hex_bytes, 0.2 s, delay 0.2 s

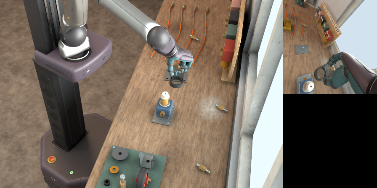R 151 947 1073, 0 100 -1, 85 1 53, 44, tips 14 17 124, 25 77 125, 7 76 125, -10 43 56, -22 42 51. Base. Camera 1179, 1 71 70, 100 -1 0

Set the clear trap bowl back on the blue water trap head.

87A76884E8027F73B2B248017F680C800800800800800800800800800800800800800800800
